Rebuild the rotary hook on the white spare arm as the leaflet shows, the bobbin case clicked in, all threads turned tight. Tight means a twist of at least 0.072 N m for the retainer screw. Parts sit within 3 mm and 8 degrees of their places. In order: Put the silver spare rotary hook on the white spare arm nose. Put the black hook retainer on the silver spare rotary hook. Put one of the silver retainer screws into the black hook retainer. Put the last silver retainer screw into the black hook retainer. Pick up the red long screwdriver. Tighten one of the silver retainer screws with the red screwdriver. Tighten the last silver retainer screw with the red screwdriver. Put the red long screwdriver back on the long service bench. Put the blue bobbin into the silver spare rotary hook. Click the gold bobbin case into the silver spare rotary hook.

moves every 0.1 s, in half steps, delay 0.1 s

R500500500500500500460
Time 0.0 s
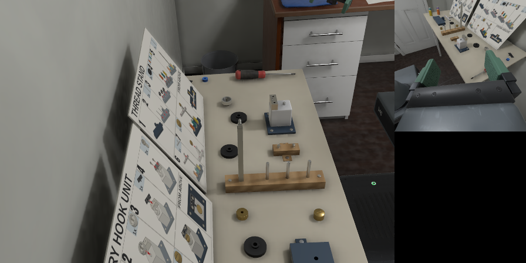C538 R587636578452516414413480545094e653595555

R489496495504502501460
R473490486507504504460
R450498472505512504460
R430516462501522502462
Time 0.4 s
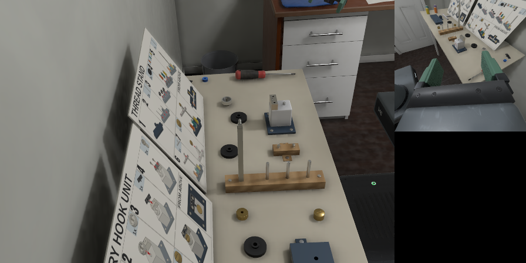C538 R583635576450518416414477546076e653595554

R415532456499532498500
R407542455496542493500
R405548455495550488500
R405550455498554485500
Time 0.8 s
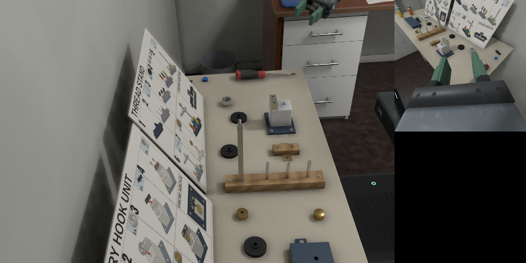C538 R564643566430519431429480567043e653594549

R406550457498556480500
R406550457497556476500
R410550458498554472500
R413552457499552470500
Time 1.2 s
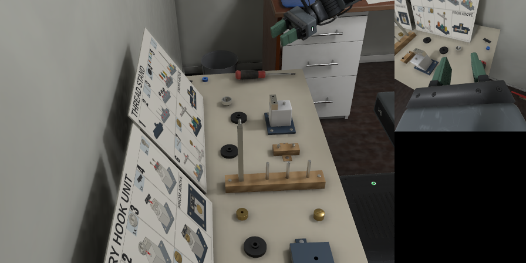C538 R543653557412531463458490590043e652593544

R417552456497550470500
R424548460497546470500
R437540466497536474500
R450532472498528480500
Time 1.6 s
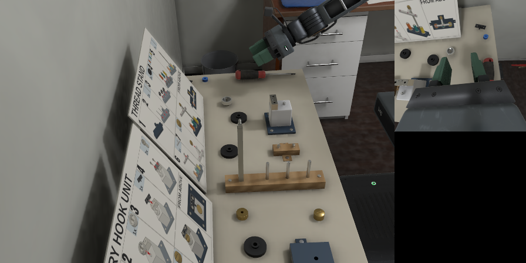C538 R525664548414550493491497600043e642595541

R459524477498522485500
R465520479498520487500
R461524478498520487500
R453528475496520486500
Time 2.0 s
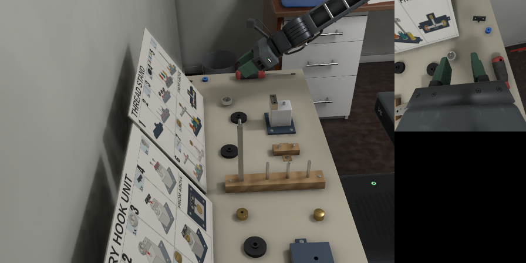C538 R516670543420560507508499600043e632599539

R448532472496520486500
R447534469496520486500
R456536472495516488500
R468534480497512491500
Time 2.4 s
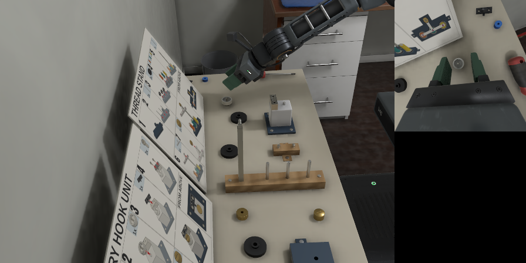C538 R505677537429568517523500597043e619606535

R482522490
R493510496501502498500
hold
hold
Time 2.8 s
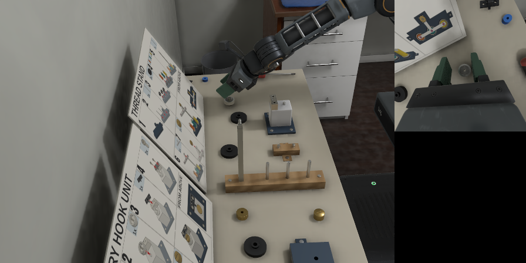C538 R501681535432571519527500596043e613611533

hold
hold
R499474502
R498446501
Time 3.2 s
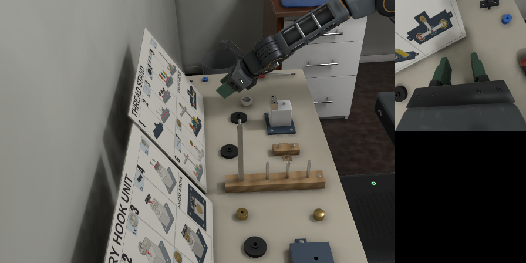C538 R501681535432571519527500596043e613611533

R498428501
R496428501
R496436501
R498454501
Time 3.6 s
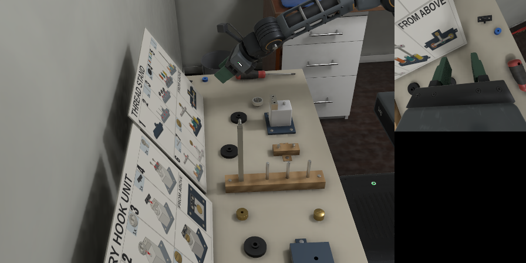C538 R501666536432571519527500596043e616609533

R498476501
R500492500
hold
hold
R516522501
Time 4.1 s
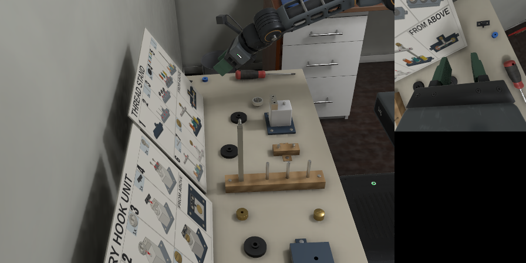C538 R500661536432571519527500596043e617608533

R534546500
R544560499
R549566498
R542558498
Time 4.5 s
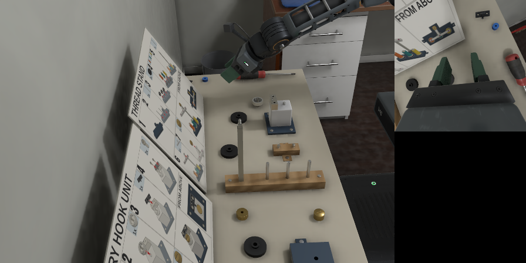C538 R507669535432571519527500596043e621606533

R532542499
R517524499
hold
hold
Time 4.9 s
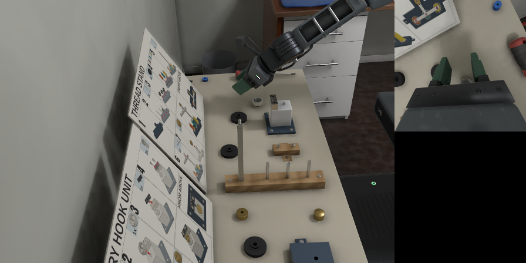C538 R514679535432571519527500596043e623604533

R500500500
R502502501
R519506499
R535508496
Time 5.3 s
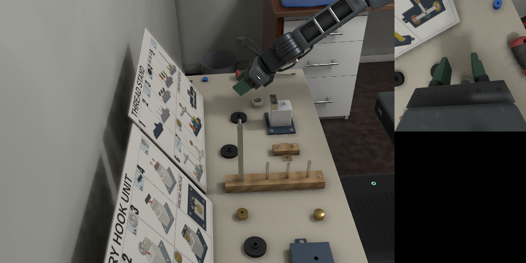C538 R514680535432571519527500596043e623604533

R537510495
R530512497
R517508499
R506502500
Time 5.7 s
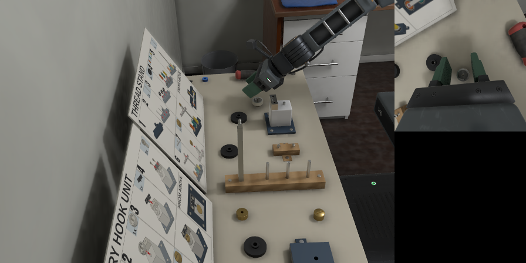C538 R522682534432571519527500596043e627602533

hold
hold
R507512498
R512524493
R512528493
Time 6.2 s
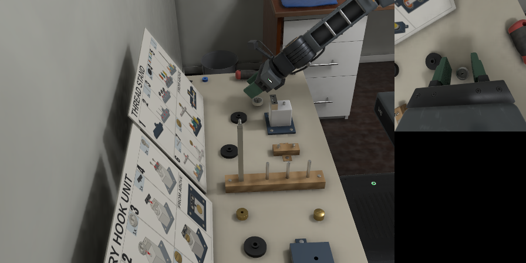C538 R523683534432571519527500596043e628601533

R509524497
R507520498
R502514499
R500508500
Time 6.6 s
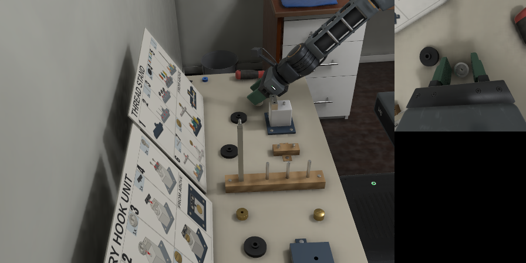C538 R525688533432571519527500596043e627602532

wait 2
R500500500500500500460
R500500500500500500460
R500500500500500500460
hold
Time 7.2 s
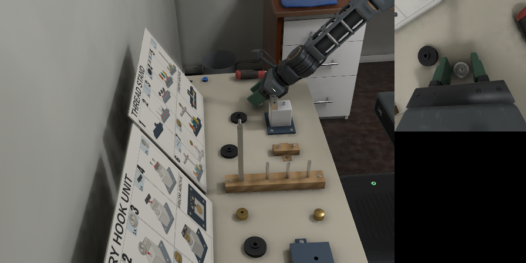C538 R525689533432571519527500596043e626602532

R500500500500500500465
hold
hold
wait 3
R500490500
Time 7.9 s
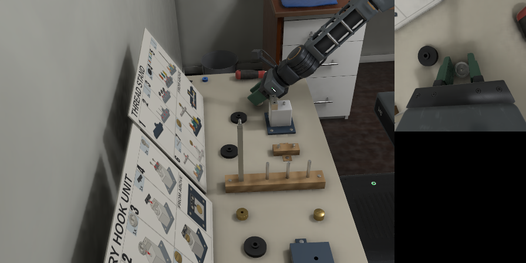C538 R525689533432571519527500596031e626602532

R502478499
R516458496
R532442491
R553436483
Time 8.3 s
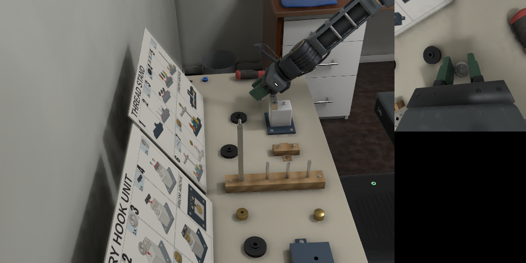C538 R527682532432571519527500596031e630600533

R570438475
R579440467
R578440457
R565444443
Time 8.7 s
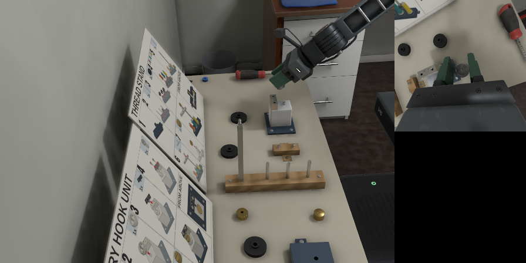C538 R542668526432570519527500596031e647594534

R548454431
R518474428
R491492433
R482512449
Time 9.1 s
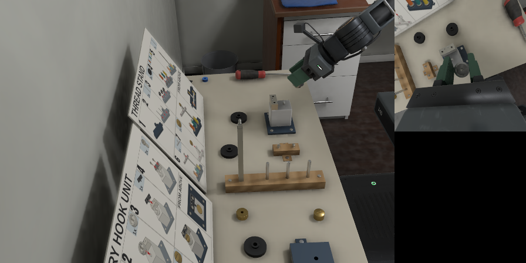C538 R550660511432571519527500596031e657593534

R486520469
R493514488
R497506497
hold
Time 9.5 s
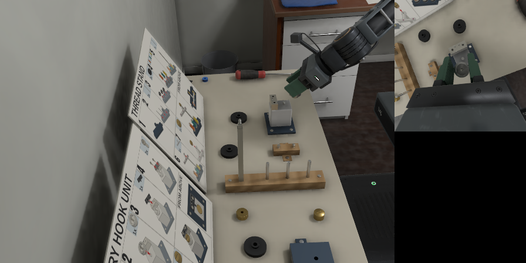C538 R547663505432571519527500596031e651594531

hold
R481504507
R467508513500498500500
R465516510
R477522508
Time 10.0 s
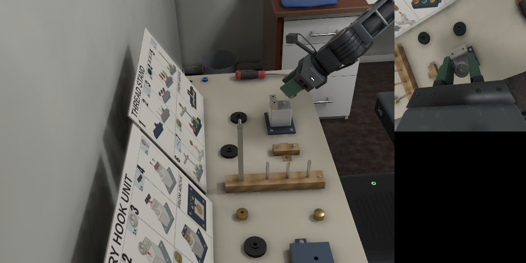C538 R543664507432571519526500596031e648594530

R486520504
R496516501
R502508501
hold
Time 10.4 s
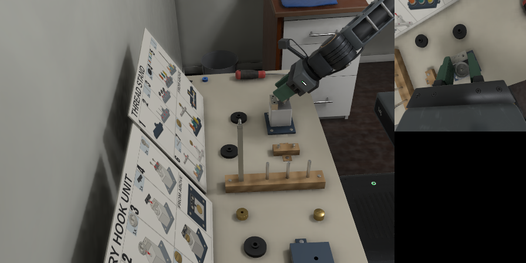C538 R540669508432571519526500597031e644595529

R500500500
hold
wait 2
R502502501
R502506501
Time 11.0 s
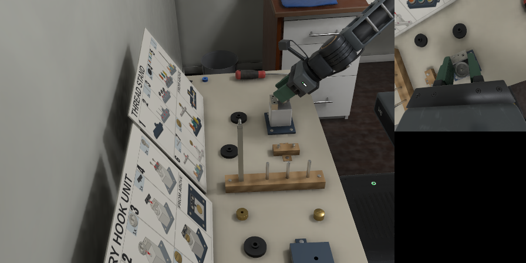C538 R540669508432571519526500597031e644595529

R500506500
R500508500
R500510500
R500510500
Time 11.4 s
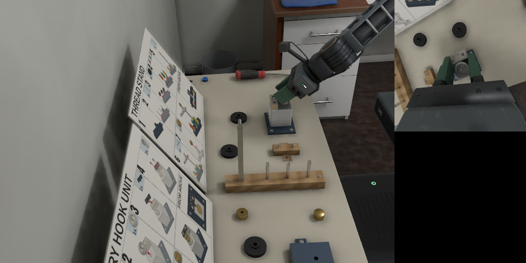C538 R540671508432571518526500597031e644595529

R500508500
R500510500
R500500500
hold
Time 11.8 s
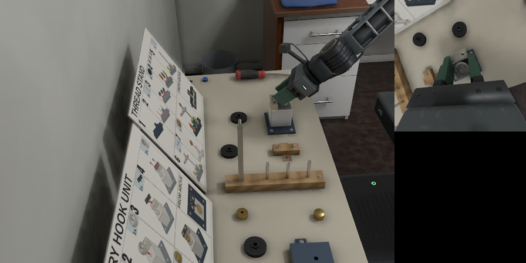C538 R540671507431570518526500597031e643596528

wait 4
R500500500500500500510
R500500500500500500507
hold
hold
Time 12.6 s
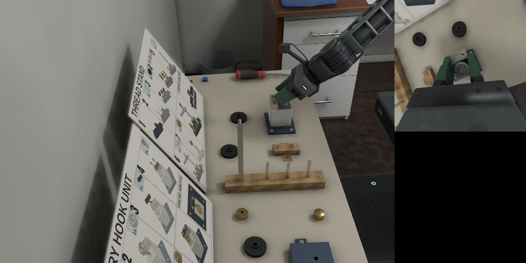C538 R540671507432571518526500597031e643596528

hold
hold
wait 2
R499492502
R499484502
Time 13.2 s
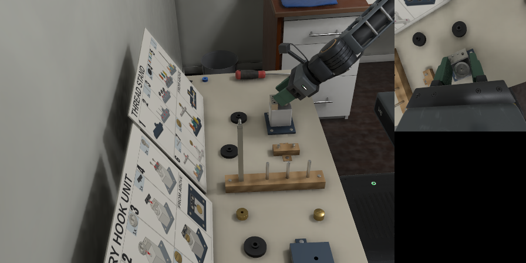C538 R540671507432571518526500597038e643596528

R500476500
R499468502
R493460515500494500500
R488456532500490500500
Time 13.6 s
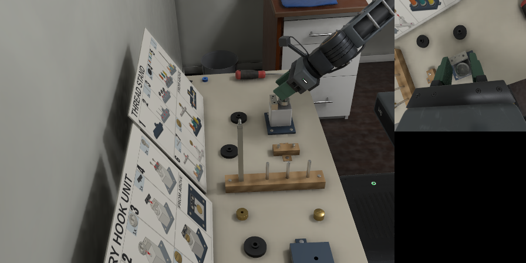C538 R540665508432571518525500597038e645595529

R482468545500486500500
R478482552500484500500
R482492547500488500500
R487494536500492500500
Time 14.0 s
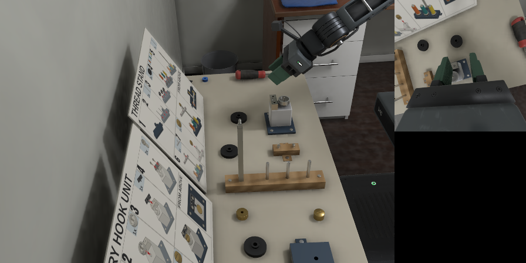C538 R536659518430571511515500599038e648594533

R492496519
hold
hold
hold
B501500499
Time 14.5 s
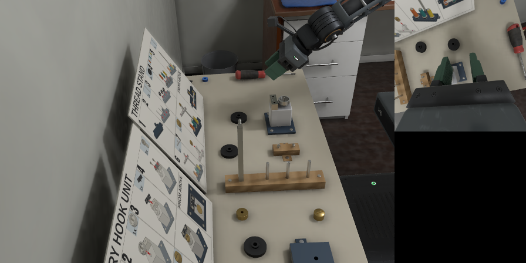C538 R535659521430571509513500599038e648594534

B509500491
B523500477
R495502503500500500500 B537499461
B548498449
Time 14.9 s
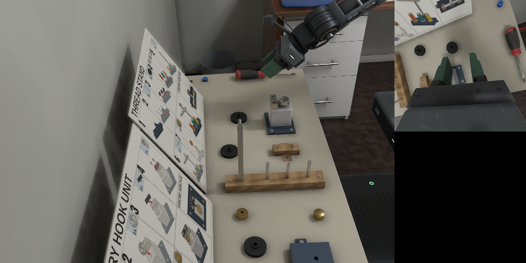C538 R531659525430571511516500599038e643594535

B554497445
R499502502 B554497446
B548498454
B536499466
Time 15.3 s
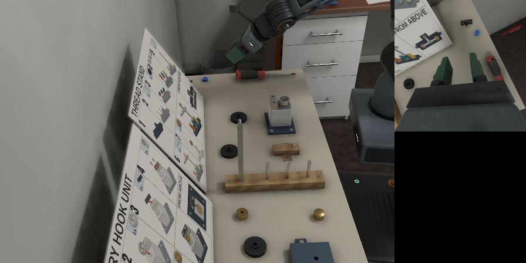C538 R507659551433571522532500595038e621594542

R501498498 B522499480
hold
R503498497
R503498497
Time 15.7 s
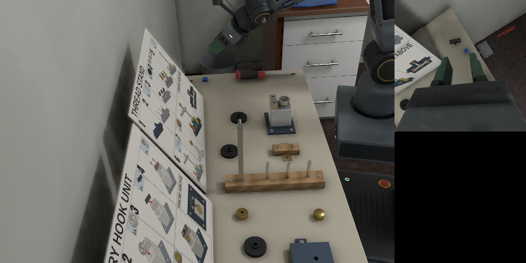C538 R498659564435571527538500592038e610594546

hold
hold
hold
R483506501500500500484
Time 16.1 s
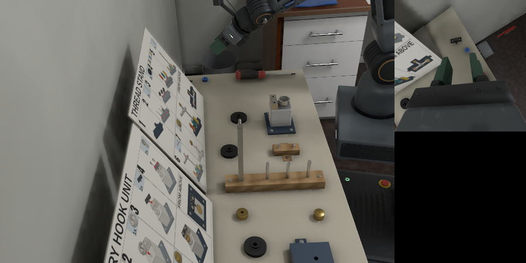C538 R498659563435571527538500592038e611594546

R466516500
R451548502
R443574502
R443582502
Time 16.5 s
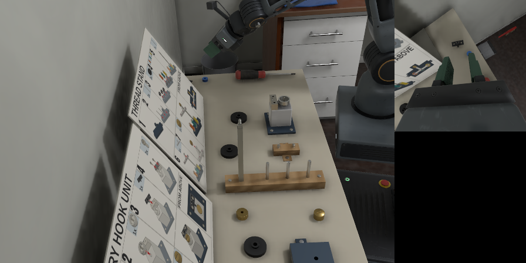C538 R492664563435571527538500592030e603596546

R449578501
R464562502499498502500
R479548502
R492524500
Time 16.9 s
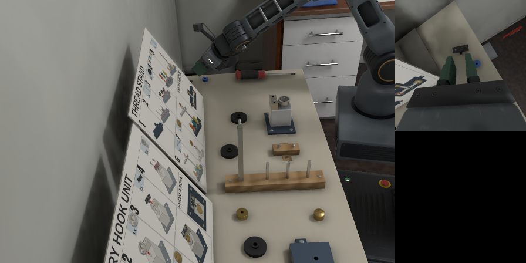C538 R481681564435571526538500593022e588603547

R498508499
R500500500
hold
R498502501
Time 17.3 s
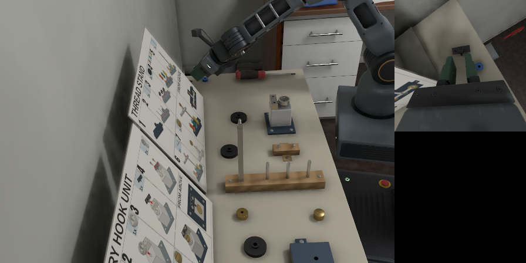C538 R480684564434571526537500593022e586604547

R486506506
R474510511
R467514513500498500500
R464516514
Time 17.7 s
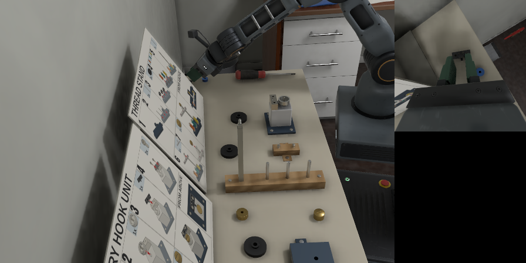C538 R476686565434571526537501593022e583606548

R469516512
R478516510
R488514507
R495512503
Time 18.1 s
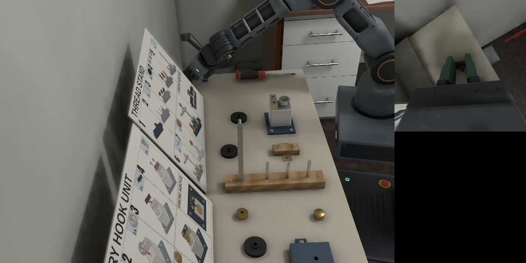C538 R470689568434571525537501593022e577611549

hold
R500500500
hold
R500500500500500500478
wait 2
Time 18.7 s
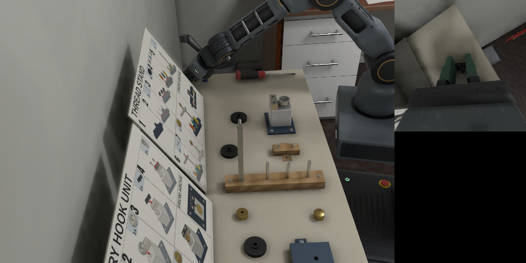C538 R470690568434571525537501593022e576612549

hold
hold
hold
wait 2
R500490500
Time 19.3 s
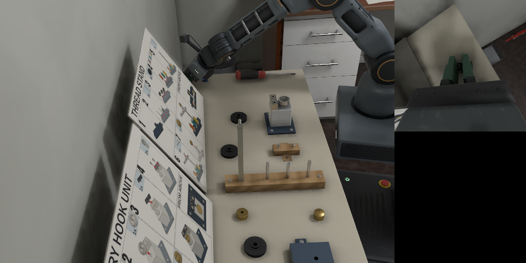C538 R470690568434571525537501593013e576612549

R502478499
R516460488500498500500
R532448476501496498500
R554442460500494500500
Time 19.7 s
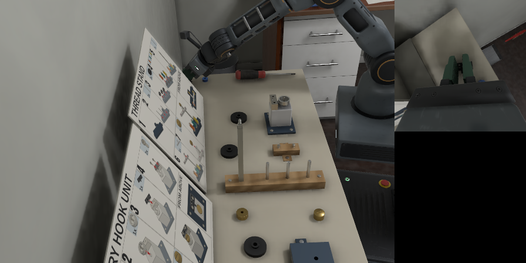C538 R471686567434571525536501593013e579609549

R573448447500492500500
R581452439500488500500
R581458439501488498500
R586464436501488498500
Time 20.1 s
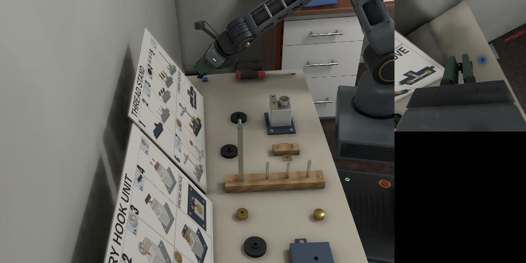C538 R486674556432570521530500595013e595599545

R587468434500486500500
R587472434498486499500
R587474434499486498500
R589476433501486498500
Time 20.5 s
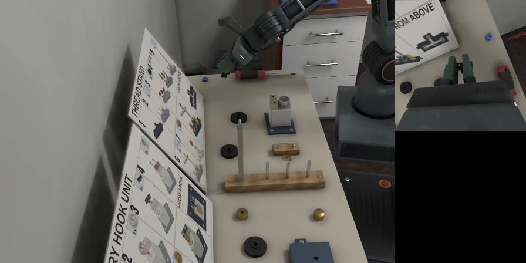C538 R504666542430570514520500598013e615593544

R589480433500486500500
R592486432498486499500
R590490431499486498500
R587494432501486498500
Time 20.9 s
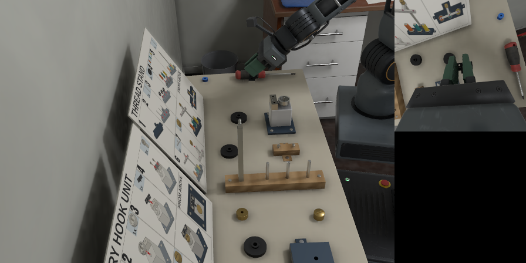C538 R524661527429570507510500599013e633592547

R587500434501488498500
R579504440498492499500
R565508451498494499500
R548516464
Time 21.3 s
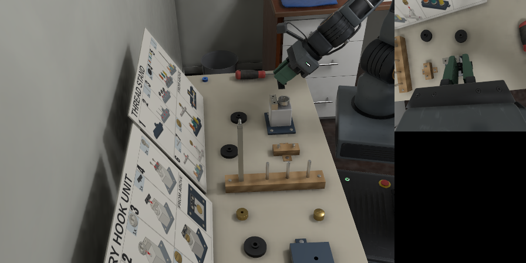C538 R542660513429570502502500600013e643595556

R533520474501496498500
R515514486
hold
hold
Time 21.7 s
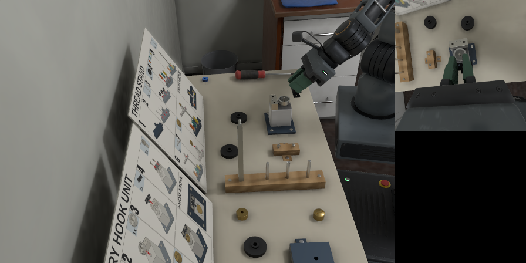C538 R550664507429571500499499600013e643595560

hold
R482500499
R463502497
R451502498
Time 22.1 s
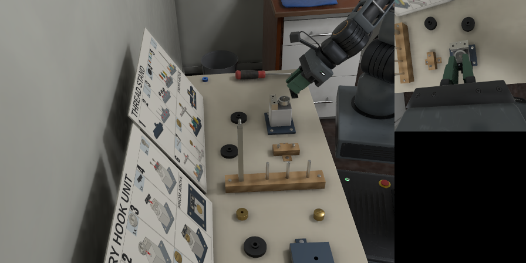C538 R547664507430571500499500600013e642595558

R449502497499500502500
R454502499
R461504499
R477506499
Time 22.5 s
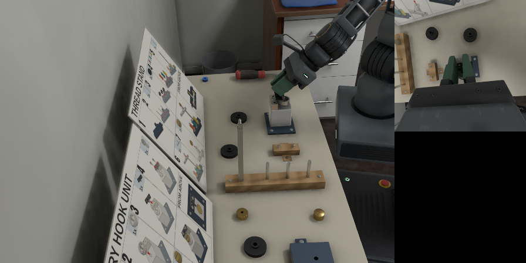C538 R537665506429571499499500600013e636593551

R490508499
R498506499
hold
R500500500
